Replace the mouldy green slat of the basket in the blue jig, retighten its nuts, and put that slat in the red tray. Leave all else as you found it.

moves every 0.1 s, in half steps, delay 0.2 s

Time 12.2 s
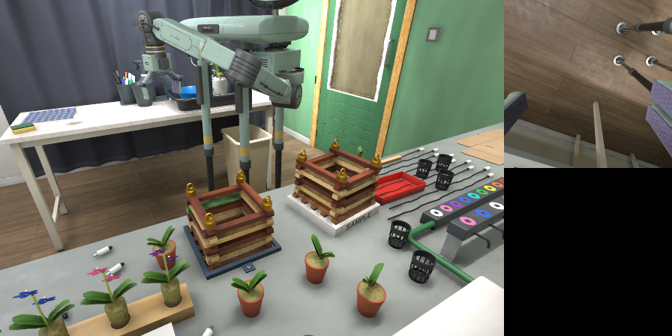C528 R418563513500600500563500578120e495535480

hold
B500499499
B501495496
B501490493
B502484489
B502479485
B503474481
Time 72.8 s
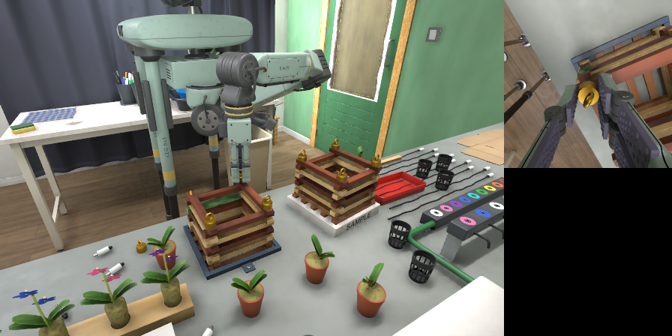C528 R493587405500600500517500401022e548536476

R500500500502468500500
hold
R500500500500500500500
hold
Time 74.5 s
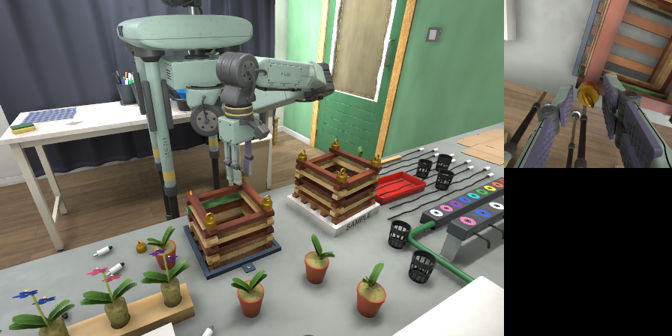C528 R494587405500600500422500437032e551545472

R500500500500626500500e502506498
R500500498500624500500e500500498
R500500500500626500500e500500500
R500500500500624500500e500498502
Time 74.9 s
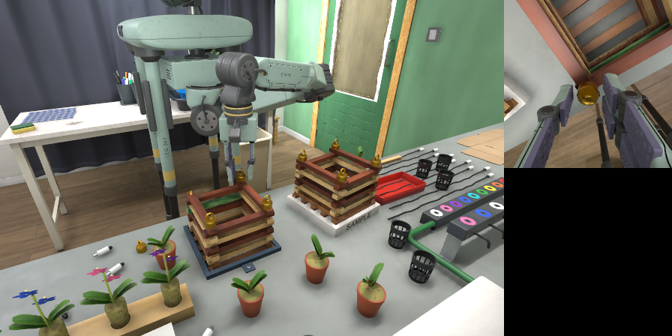C528 R494587404500600500402500520032e551545471

R500500500500626500500e500500502
R500500500500624500500e498494504
R500500500500624500500e500498502
R500500500500624500500e502504498
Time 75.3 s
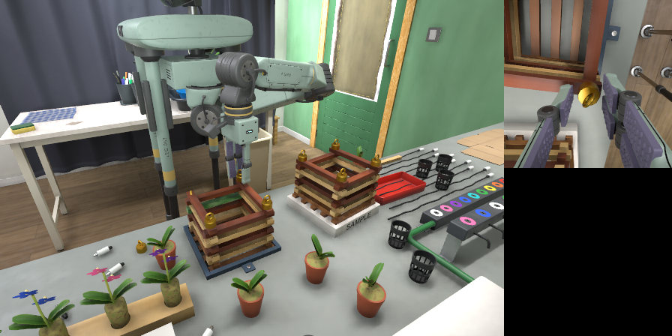C528 R494587404500600500452500588032e551545471

R498500500500626500500e502504498
R498500500500624500500e500500500
R500500500500622500500e500502498
R500500500500616500486e498498498
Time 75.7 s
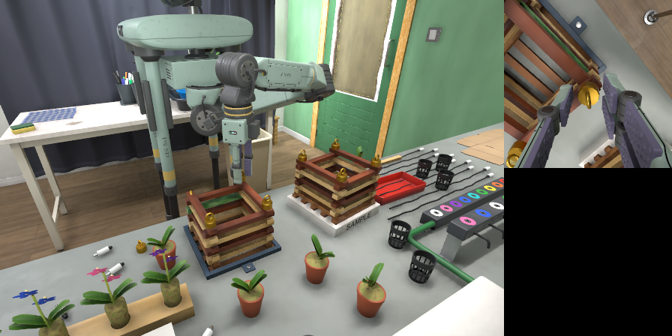C528 R493587405500600500537500593032e551545471

R500500500500574500500
R500500500500520500500e498492504
R500500500500458500500
R500500500500408500500
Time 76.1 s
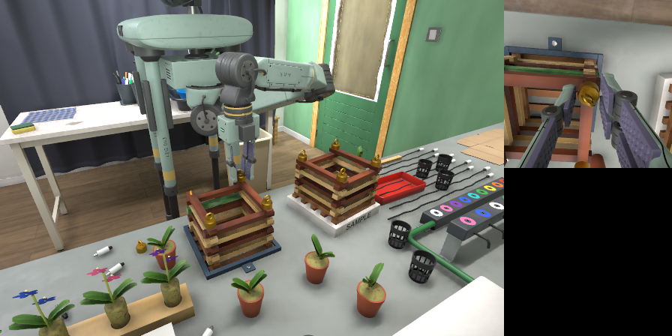C528 R493587405500600500586500552023e551545471

R500500500500382500500e480446526
R502500500500378500495e487470515
R502500500500378500500e494490504
R502500500500376500500e500502500
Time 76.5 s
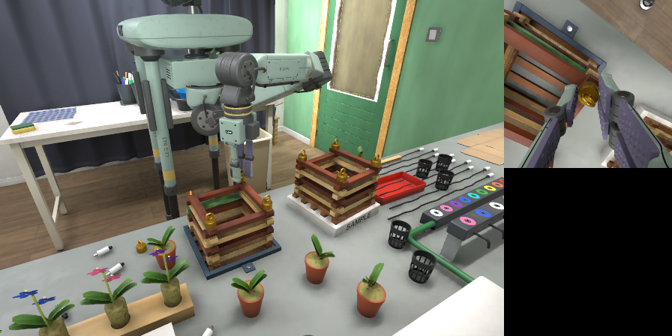C528 R493587405500600500538500592022e548537475

R500500500500376500500e500500500
R500500500500376500500e500500500
R500500500500376500500e500498502
R500500500500376500500e502502500
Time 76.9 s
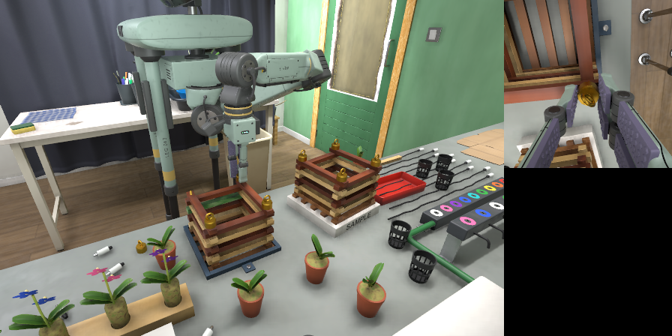C528 R493587404500600500454500589022e548536476

R500500500500378500500e504508498
R500500500500378500500e502502500
R500500500500374500500e498494504
R500500500500376500500e498494504
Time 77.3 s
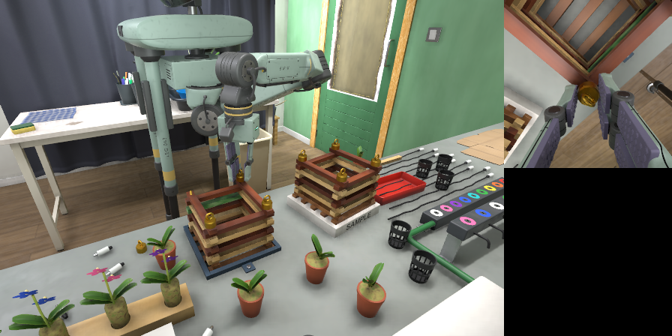C528 R494587405500600500403500523022e548537476

R500500500500374500500e502504500
R500500500500374500500e502502500
R500500500500376500500e500500500
R500500500500376500500e500502500
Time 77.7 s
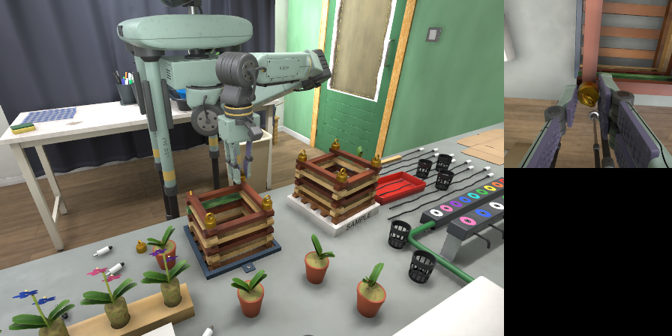C528 R494587405500600500420500440022e548536476

R500498500500376500500e502504498
R500498500500376500500e492484507
R498496500500374500500e491478509
R500496500500382500500e487474511
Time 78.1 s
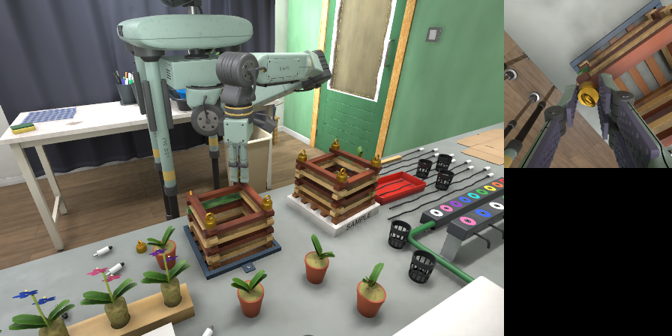C528 R494587405500600500494500400022e548537476

R500498500500424500500
R500500500500470500500
hold
hold
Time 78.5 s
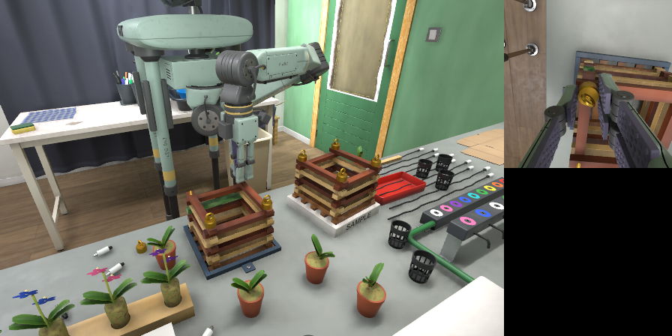C528 R493586405500600500557500418022e546532478

R500476500500518500500
R498452498500538500500
R483448491500564500500e507516461
R464464479500580500500e507522431
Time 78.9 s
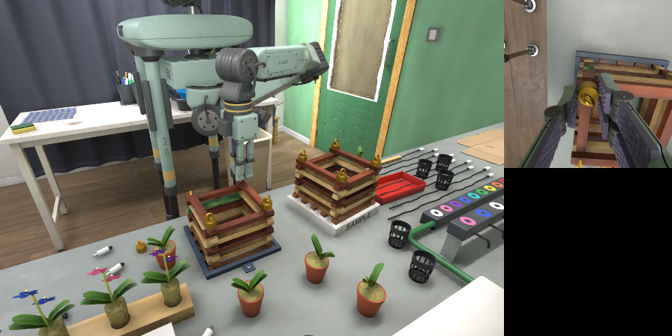C528 R493583405500600500551500414022e546531478

R435484461500590500500e498520396
R412496447500590500500e482512373
R399508441500590500500e470512364
R397514440500590500500e460518365
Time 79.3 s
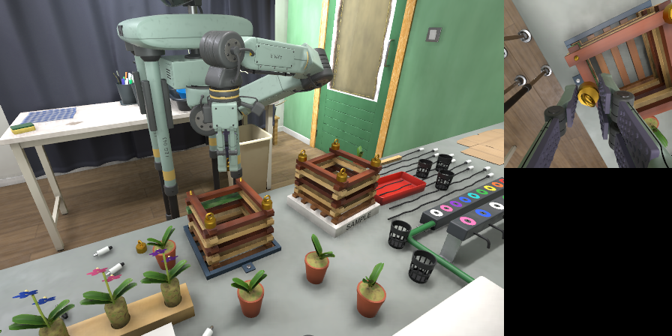C528 R484577399500600500497500400022e546535465

R395520438500592500500
R397522440498588500500
R395524440498592502500
R395524440498592502500
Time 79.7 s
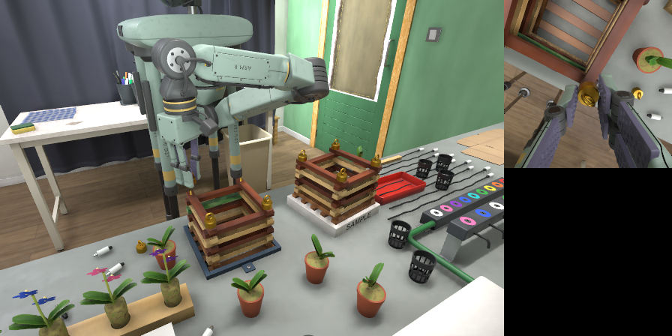C528 R463580387501600501438501421022e538538437

R399526439498588502500e422538400
R401530439498588502500
R399534439498590502500e414528422
R399538439498592502500e411506439
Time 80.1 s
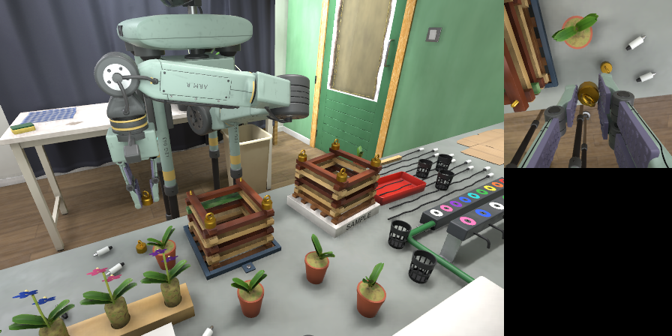C528 R442585374500600501403501474022e523543414

R403542441498590502500e414512446
R412550445498590502500
R428562453498592502500
R451568468498586502500
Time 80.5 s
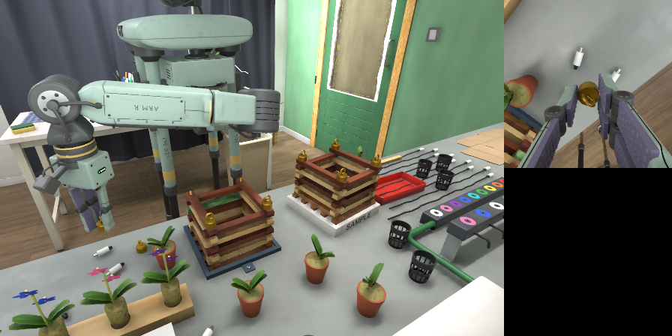C528 R422593362500600501407500538022e504547400

R477578484498572502500
R493584492498554502500
R502574498498530500500
R502550500498510500514
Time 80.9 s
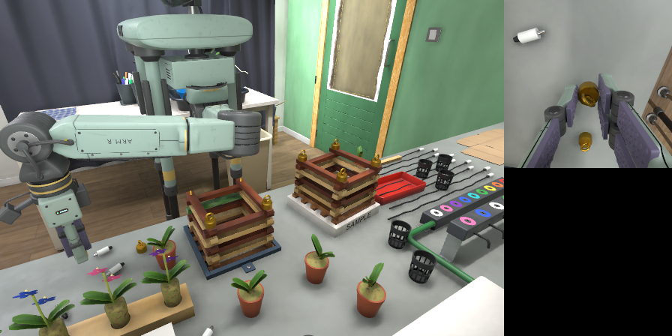C528 R412607357500600501442500581022e494556393

R500526502
hold
hold
hold
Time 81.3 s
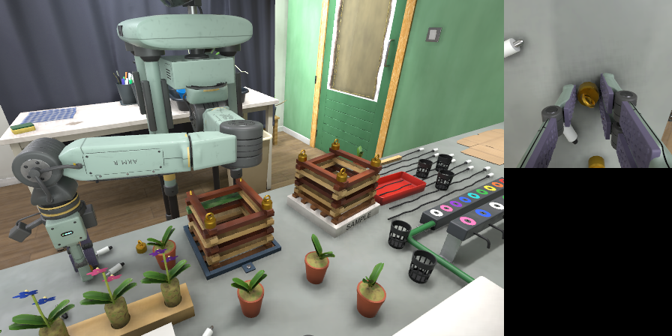C528 R413616357500600500449500586026e495562393

hold
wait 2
R500482500500510500500
R500460500500522500500
R500434498500534500500
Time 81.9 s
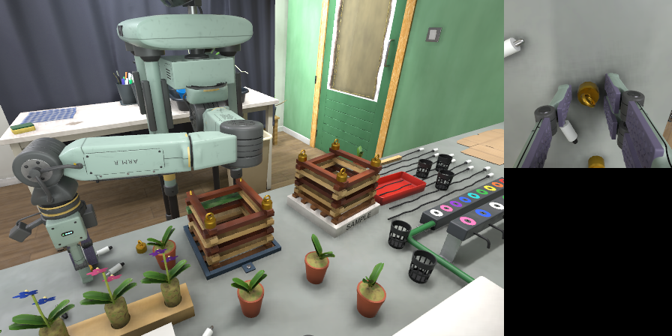C528 R413616357500600500449500586036e495562393

R504420500500544500500
R520412504500550500500e507452512
R543412509500552500500e528442524
R573418513500552500500e555450536
